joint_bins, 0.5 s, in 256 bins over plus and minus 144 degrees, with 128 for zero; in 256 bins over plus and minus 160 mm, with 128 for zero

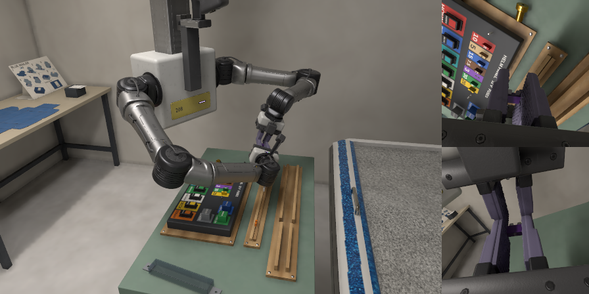R joints 70 19 -97 87 -7 66 -87, 392 79 155, -69 72 7, 65 67 -36, 18. L joints 81 41 -86 122 -76 84 -145, 372 105 165, -31 -20 -93, 65 67 -36, 18. Torso joints 362. Base. Camera 1081 -819 705, -64 63 -44, 71 70 -2

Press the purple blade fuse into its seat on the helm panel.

128 128 128 128 128 128 128 0 128 128 128 128 128 128 128 89 128 128 128 128
